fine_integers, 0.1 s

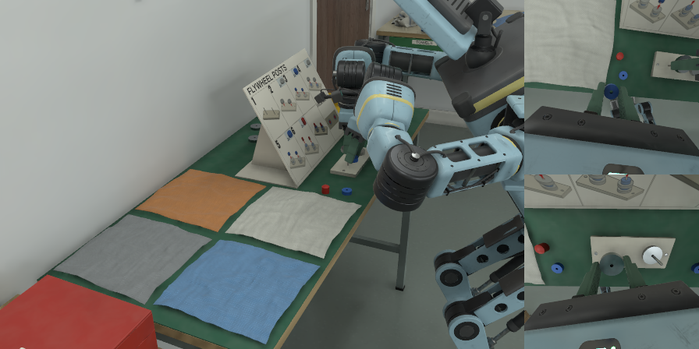R 454 -64 73, 0 -2 -100, -8 -100 2, 41. L 443 125 134, 28 -13 -95, -42 -91 0, 25. Base. Camera 466 1365 721, 14 -88 -46, -99 -14 -4
45362,-6376,7326,31238,-1196,65,4107,44300,12488,13440,29651,-6601,4621,2486,0,0,0

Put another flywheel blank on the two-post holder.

45365,-6372,6828,31243,-1204,96,3524,44308,12491,13436,29651,-6600,4620,1994,-2,-19,2
